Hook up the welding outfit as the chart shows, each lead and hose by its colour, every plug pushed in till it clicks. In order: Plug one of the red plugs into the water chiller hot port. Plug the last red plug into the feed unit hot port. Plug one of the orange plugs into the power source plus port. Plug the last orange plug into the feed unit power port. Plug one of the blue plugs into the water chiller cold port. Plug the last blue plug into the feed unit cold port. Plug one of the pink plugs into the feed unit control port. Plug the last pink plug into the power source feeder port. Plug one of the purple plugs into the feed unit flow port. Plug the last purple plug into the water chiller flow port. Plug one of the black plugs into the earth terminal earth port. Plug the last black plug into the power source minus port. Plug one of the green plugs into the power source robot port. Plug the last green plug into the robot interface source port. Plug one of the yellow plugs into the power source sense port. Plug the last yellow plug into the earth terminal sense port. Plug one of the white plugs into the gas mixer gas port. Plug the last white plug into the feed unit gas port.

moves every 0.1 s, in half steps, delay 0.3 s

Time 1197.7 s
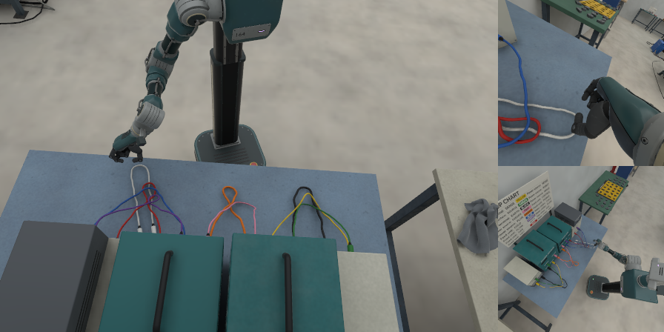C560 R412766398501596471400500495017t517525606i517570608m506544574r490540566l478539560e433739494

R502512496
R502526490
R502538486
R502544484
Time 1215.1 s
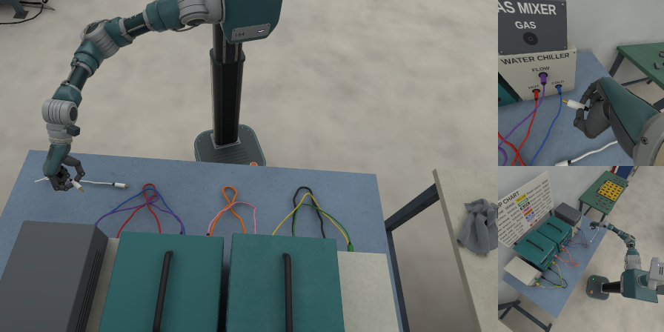C560 R386734360537587468434500425003t517534606i518557608m507545563r490543555l478542551e393698477

R524442484502536500500e490464462
R526448484502536500500
R526456484502536500500
R528470480502538500500
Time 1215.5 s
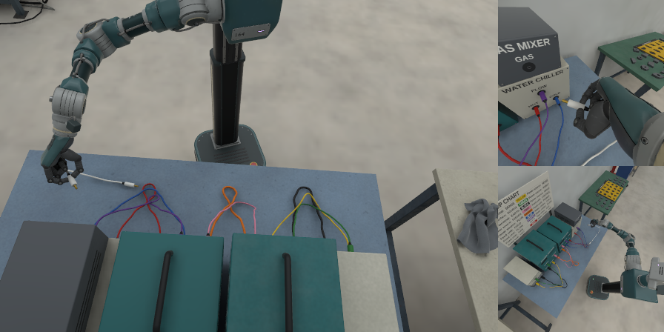C560 R390719356527587459415501447003t517534606i518557608m507545563r490543555l478542551e391693471

R530488478502538500500
R532500478500536500500
R532504478500536500500
R530508474502536500500e531334410
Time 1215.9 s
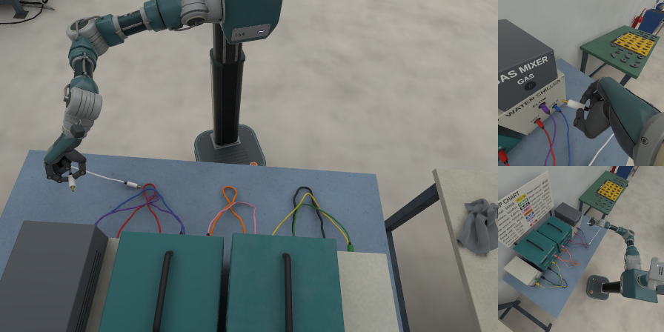C560 R395713352516588455405501468002t517534606i518558608m507545563r490543555l478542551e390685464

R530512470502534502500e557340400
R532518462502526500500
R526514456500518500500
R514508456500510498500
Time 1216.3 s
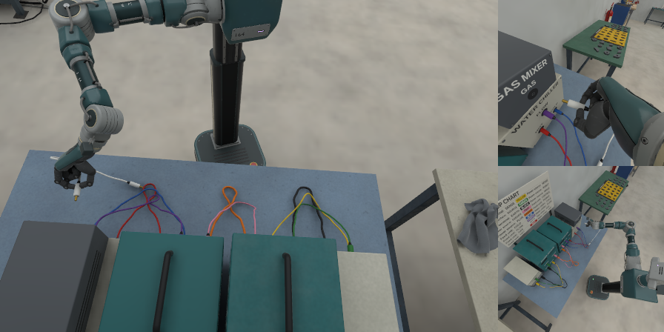C560 R401716345502588452400500496002t517534606i518558608m507545563r490543555l478542551e396651443

R504504458
R500502464
R502500470
R502498484
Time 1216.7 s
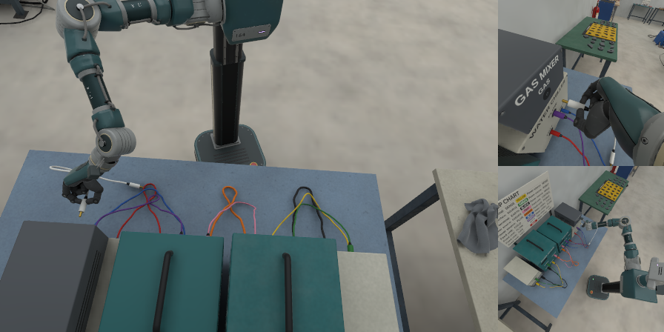C560 R404718335498588453400501506002t517534606i518558608m507545563r490543555l478542551e407642429

hold
hold
hold
R502498504
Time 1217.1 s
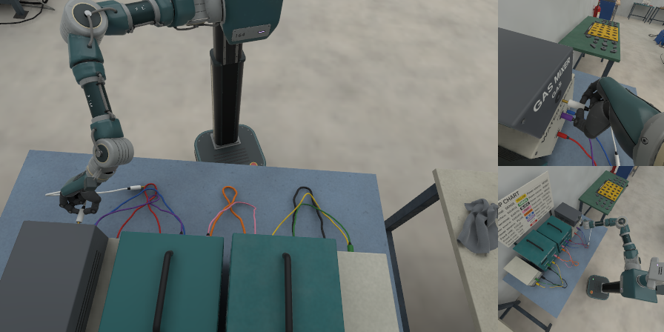C560 R404719330498588453400501505002t517534606i518558608m507545563r490543555l478542551e411642426

hold
hold
hold
hold
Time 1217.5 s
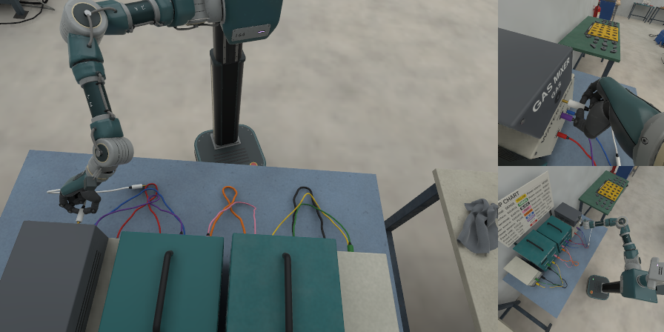C560 R404719331498588453400501505002t517534606i518558608m507545563r490543555l478542551e411642426

hold
hold
hold
hold
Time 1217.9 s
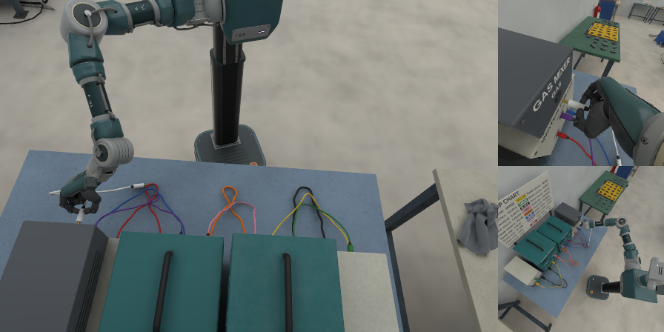C560 R404719331498588453400501505002t517534606i518558608m507545563r490543555l478542551e411642426

hold
hold
hold
hold
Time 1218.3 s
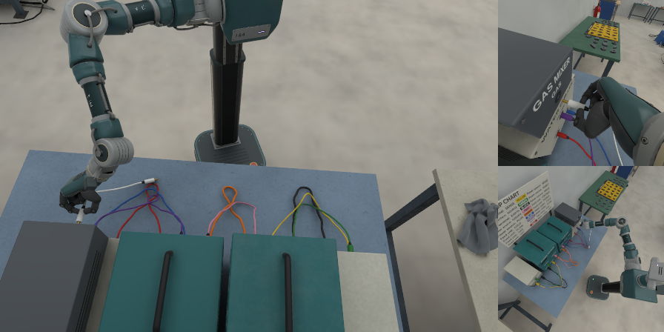C560 R404719331498588453400501505002t517534606i518558608m507545563r490543555l478542551e411642426

hold
hold
hold
hold
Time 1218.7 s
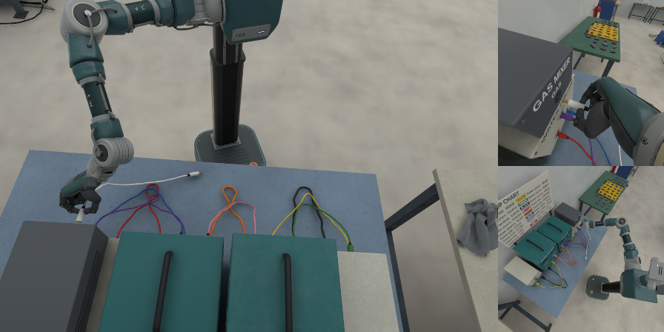C560 R404719331498588453400501505002t517534606i518558608m507545563r490543555l478542551e411642426

hold
hold
hold
hold
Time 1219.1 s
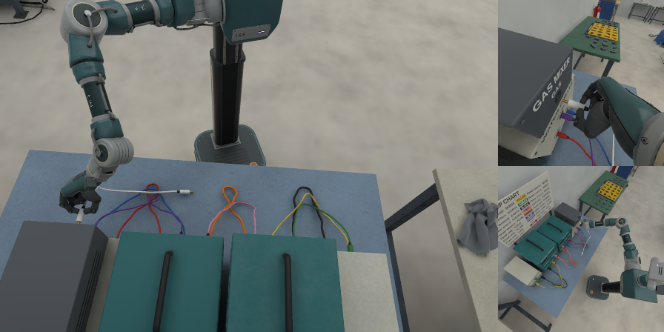C560 R404719331498588453400501505002t517534606i518558608m507545563r490543555l478542551e411642426

hold
hold
hold
hold
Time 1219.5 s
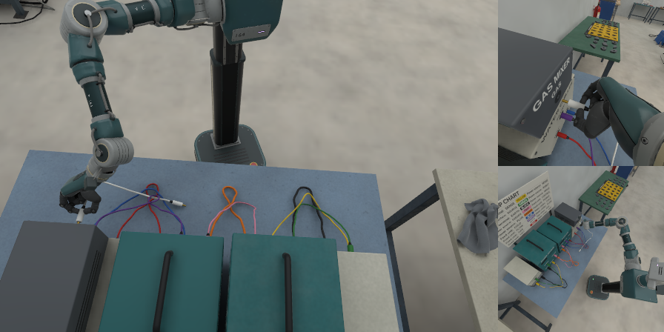C560 R404719331498588453400501505002t517534606i518558608m507545563r490543555l478542551e411642426

hold
hold
hold
hold
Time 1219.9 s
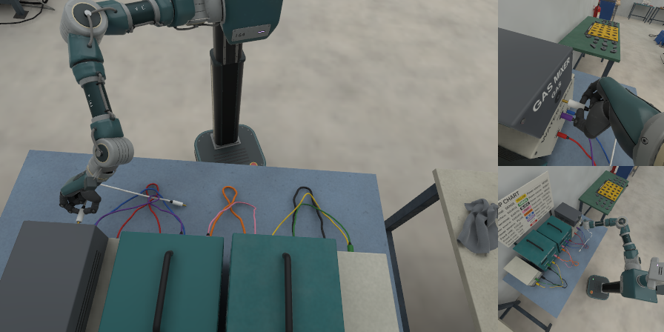C560 R404719331498588453400501505002t517534606i518558608m507545563r490543555l478542551e411642426

R498500502
R496502500498504500500
R496502498
R496500496500504500500
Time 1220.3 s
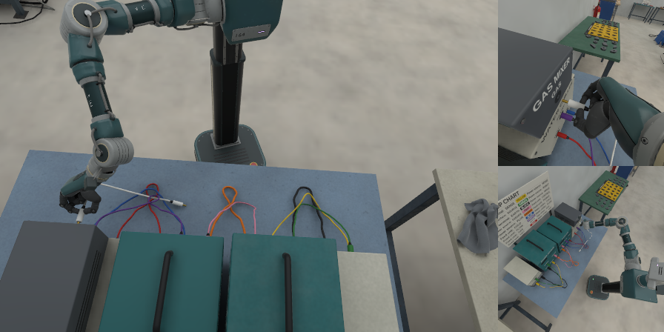C560 R404719331498588453400501505002t517534606i518558608m507545563r490543555l478542551e411642426

R498500496
R500500496
hold
hold
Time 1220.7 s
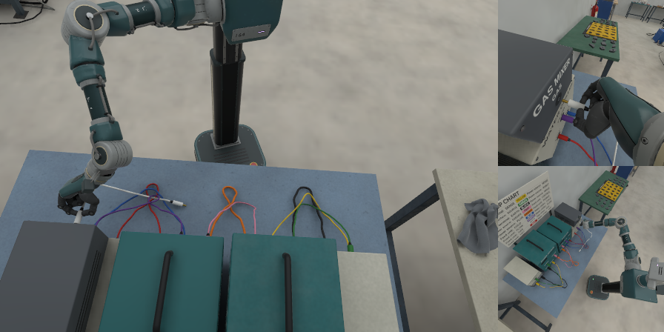C560 R402720329497588452400501508002t517534606i518558608m507545563r490543555l478542551e412643424

hold
R502494502
R504494498t501518489
R504494496
R504496496
R502496496
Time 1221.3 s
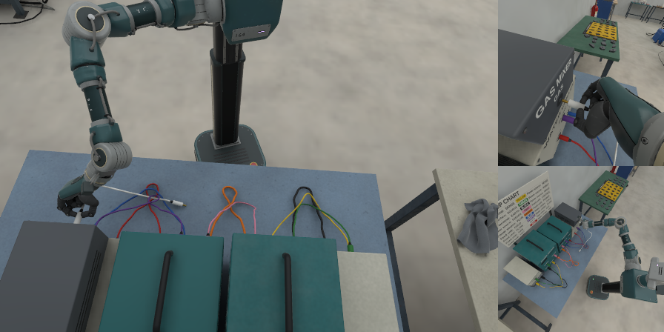C560 R402719328497588452400501508002t517534606i518558608m507545563r490543555l478542551e413643423

R502496496
R502496498
hold
hold
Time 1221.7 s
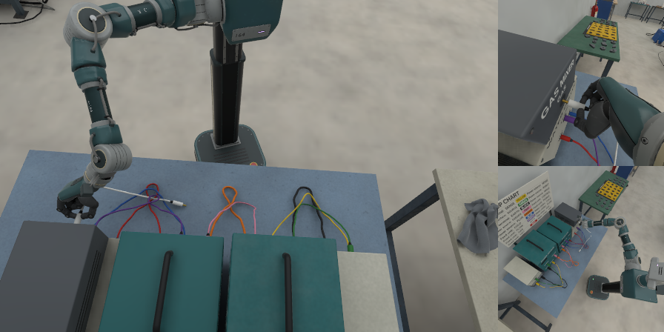C560 R403719327497588453400501508002t517534606i518558608m507545563r490543555l478542551e414643423

R504494502
R504492500
R504490500
R504490498
R504492496
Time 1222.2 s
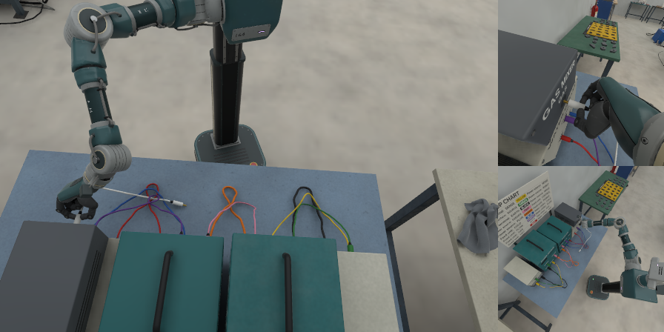C560 R402719327497588453400501508002t517534606i518558608m507545563r490543555l478542551e414643422

R504492494
R506494490
R506494488
R506496490
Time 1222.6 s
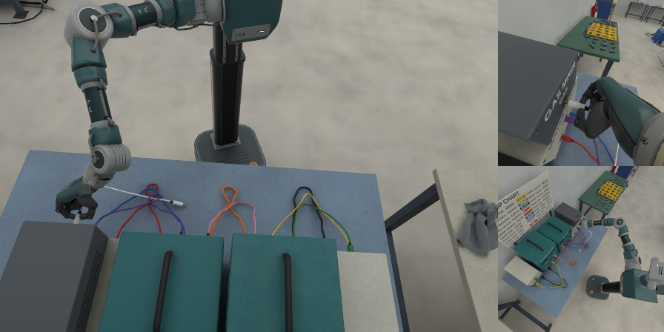C560 R403718326497588453400501508002t516535606i518558608m507545563r490543555l478542551e415642422

R506496488
R506496486
R506496484
R506494484t505517491i505481487
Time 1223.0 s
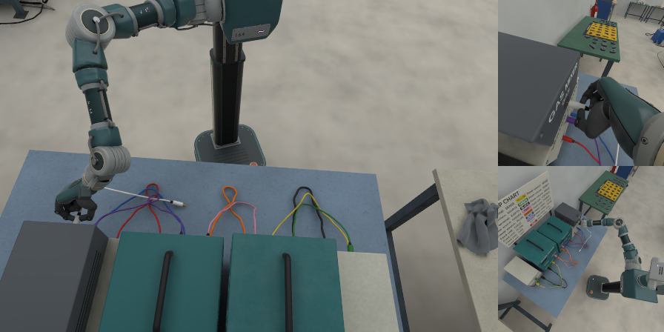C560 R402718325497588453400501509002t515535606i518558608m507545563r490543555l478542551e416643420

R508494484
hold
R508496488
hold
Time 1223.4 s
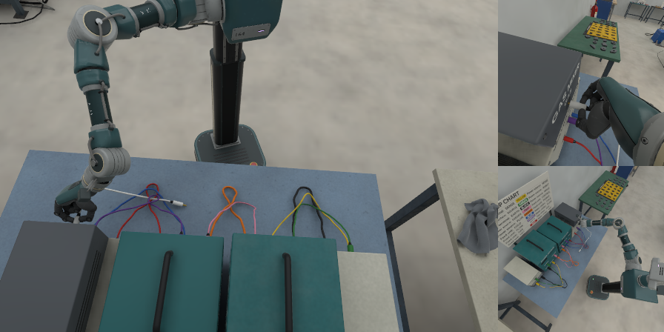C560 R402718324496588453400501509002t513535605i518558609m507545563r490543555l478542551e417643419

hold
hold
R504496500
R502498508t505513494i504485490
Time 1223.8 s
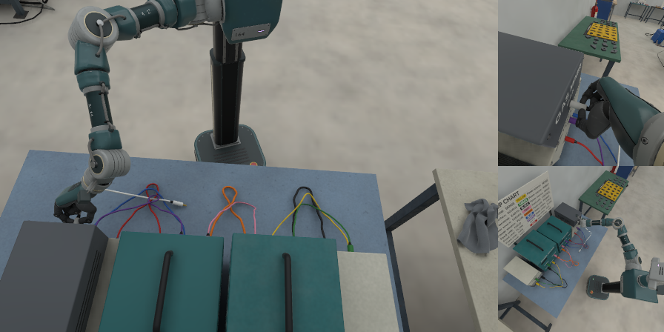C560 R402718323496588453400501509002t514535605i518558609m507545563r490543555l478542551e418643419

R504498508t501505498i501494497
R504498506t499500500i500501500
Rt499499500i500501500
Rt500497500i500501499
